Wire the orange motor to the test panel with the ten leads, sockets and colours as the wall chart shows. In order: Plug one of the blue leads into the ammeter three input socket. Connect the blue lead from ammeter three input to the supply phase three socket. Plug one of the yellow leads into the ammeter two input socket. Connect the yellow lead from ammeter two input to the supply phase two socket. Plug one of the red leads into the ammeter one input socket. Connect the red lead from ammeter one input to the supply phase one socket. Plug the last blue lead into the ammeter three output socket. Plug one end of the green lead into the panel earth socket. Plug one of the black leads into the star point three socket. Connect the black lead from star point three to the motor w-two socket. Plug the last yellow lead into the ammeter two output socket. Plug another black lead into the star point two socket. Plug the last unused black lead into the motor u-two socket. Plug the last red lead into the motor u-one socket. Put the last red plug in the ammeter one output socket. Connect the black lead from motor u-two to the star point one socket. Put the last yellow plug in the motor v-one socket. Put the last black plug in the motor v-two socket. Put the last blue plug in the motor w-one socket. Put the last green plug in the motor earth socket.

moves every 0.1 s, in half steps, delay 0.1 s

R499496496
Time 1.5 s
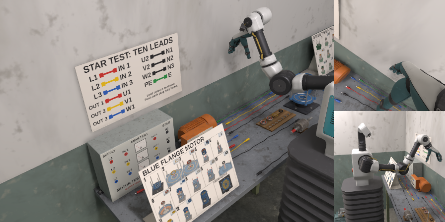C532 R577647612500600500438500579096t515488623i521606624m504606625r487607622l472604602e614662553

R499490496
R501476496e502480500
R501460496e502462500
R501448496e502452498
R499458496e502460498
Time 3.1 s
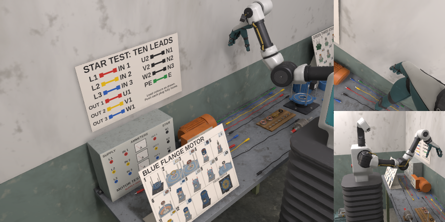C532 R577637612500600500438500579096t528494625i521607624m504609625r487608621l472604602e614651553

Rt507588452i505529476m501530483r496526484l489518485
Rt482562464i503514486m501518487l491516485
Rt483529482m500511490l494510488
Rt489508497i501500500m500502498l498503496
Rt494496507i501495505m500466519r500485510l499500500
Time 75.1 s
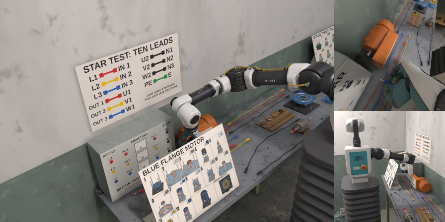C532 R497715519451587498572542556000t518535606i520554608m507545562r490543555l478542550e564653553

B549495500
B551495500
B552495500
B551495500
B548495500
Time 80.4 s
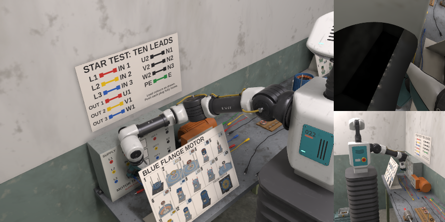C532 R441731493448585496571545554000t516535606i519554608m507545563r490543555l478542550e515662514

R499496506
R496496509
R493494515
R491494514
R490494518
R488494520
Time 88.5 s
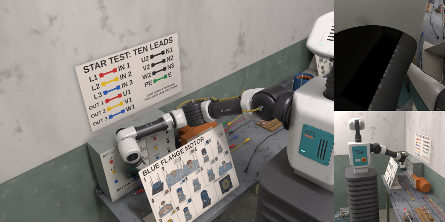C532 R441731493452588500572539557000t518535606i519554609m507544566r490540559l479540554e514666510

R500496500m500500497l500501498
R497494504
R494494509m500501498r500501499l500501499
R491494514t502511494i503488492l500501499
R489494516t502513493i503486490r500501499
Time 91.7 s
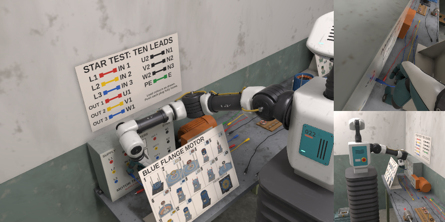C532 R445720489452588500572539557011t517528607i517566608m507543571r490541561l478540555e514658515

R508482479t500501500
R505486487m500500501r500500502
R503490495
Rr500499501
R502496498r500499501
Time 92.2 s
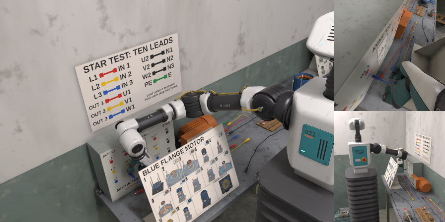C532 R447716486452588500572539557011t517529606i518565608m506543574r490541565l479539559e513657514

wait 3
R509500504499504496500t500497500i500502500
R518504510499512494500
R529510518500520488500t500498500
R539516526499528484500
R545520532498532481500
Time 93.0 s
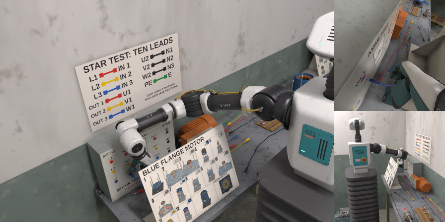C532 R450717488457590504578536551014t517527606i518567608m506543574r490540566l479539559e514657515

R544520536500532482500
R541518541500532480500
R538516545500532482500
R529512537501524486500
R519506526500516490500
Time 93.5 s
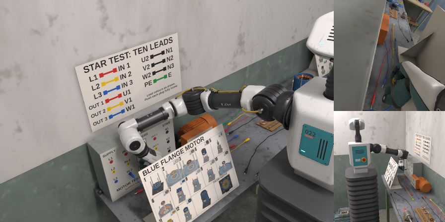C532 R461723498475596513594522526014t517527606i518567608m506543574r490540566l479539559e515655518

R510500512499508496500
hold
hold
hold
B500502496
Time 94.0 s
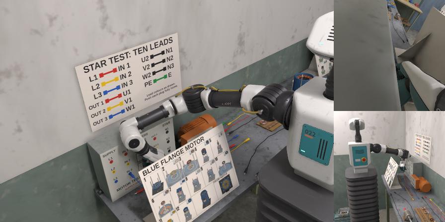C532 R464725502480597514597518518014t517527606i518567608m506543574r490540566l479539559e516654518

B500509484
B500519468
B500527453
B501534440
B501538434
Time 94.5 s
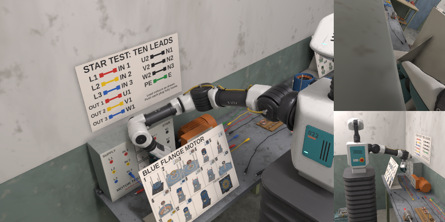C532 R474725509481597516598517510014t517527606i518567608m506543574r490540566l479539559e528653521

B501540431
B502537436
B502533442
B501525455
B500516470
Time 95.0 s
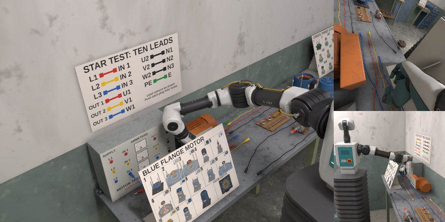C532 R510724521485597520597518487014t517527606i518567608m506543574r490540566l479539559e564654520

B500507487
hold
hold
hold
hold
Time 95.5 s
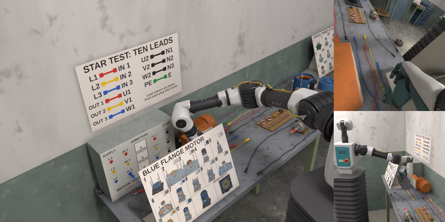C532 R517725523486597520597518481014t517527606i518567608m506543574r490540566l479539559e572654519

hold
hold
hold
hold
R507502504502498498500
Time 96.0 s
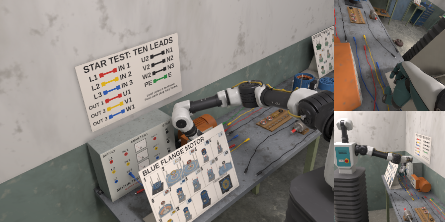C532 R517725523486597521597518481014t517527606i518567608m506543574r490540566l479539559e571654519

R514506509507496495500
R528516514512492492500
R543528519515492489500
R560542518511502486500
R571550514505512487500
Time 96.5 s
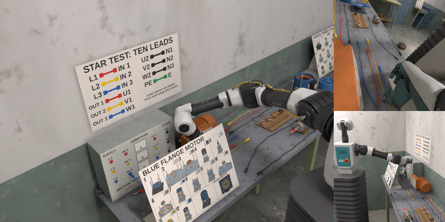C532 R522729526490596527598514487014t517527606i518567608m506543574r490540566l479539559e573654519

R568552508501522486500
R559550502498526487500
R542546494498522489500
R528540493500514492500
R514528493499508494500
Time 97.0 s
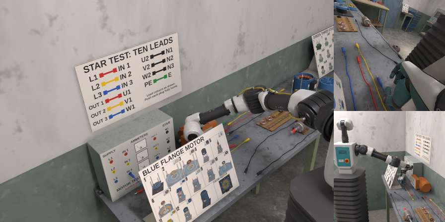C532 R538743529506596528596503471014t517527606i518567608m506543574r490540566l479539559e578662518

R506518493
R503508496
hold
R500496498
hold
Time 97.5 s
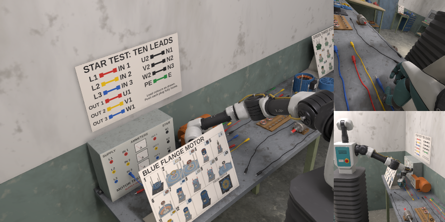C532 R540748528510596527595500467014t517527606i518567608m506543574r490540566l479539559e578667516

hold
R506498509500502500500
R510502522500504500500
R512512529500504500500
R511520527502504500500
R507524516
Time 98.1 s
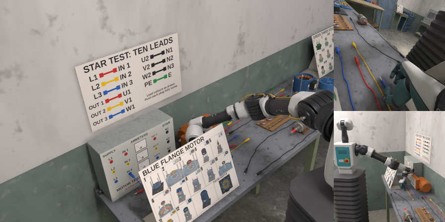C532 R542750533510596527594500465014t517527606i518567608m506543574r490540566l479539559e578667516

R501520504
R500514498
R501508496
hold
R501500496
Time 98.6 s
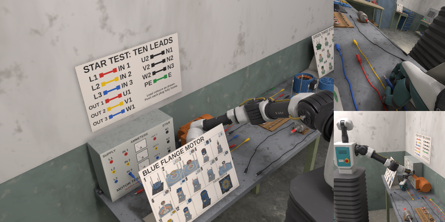C532 R542755534511595528593500464014t518527606i518567608m506543574r490540566l479539559e577671513

Rt500505500i500495500
hold
hold
Ri500496500
hold
Rt499502500i500498500
